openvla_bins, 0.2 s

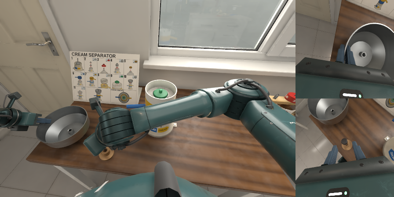R -155 132 405, -46 37 81, 61 -53 59, 46. L -469 105 552, 15 27 95, 99 2 -16, 6. Base. Camera 532, 0 -74 -67

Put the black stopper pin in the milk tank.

128 128 128 128 128 128 107 128 127 128 128 128 128 1 128 128 128
